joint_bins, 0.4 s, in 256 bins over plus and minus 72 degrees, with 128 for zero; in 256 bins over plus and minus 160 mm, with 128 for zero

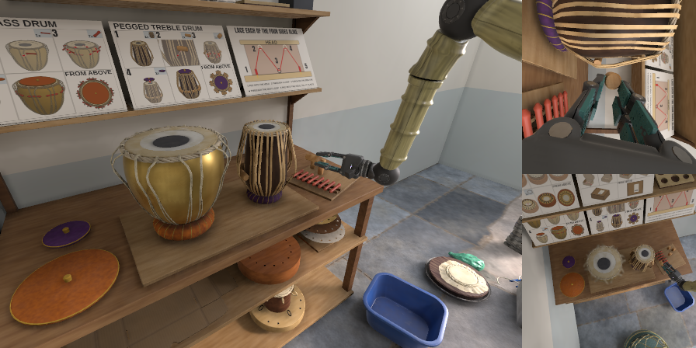R joints 116 21 -10 105 -38 82 -69, 844 -395 168, 97 26 -1, 8 -26 96, 25. Torso joints 673. Base. Camera 347 423 581, 63 -62 -46, -70 -72 1

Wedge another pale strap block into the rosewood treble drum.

130 116 137 142 169 135 92 31 128 128 128 128
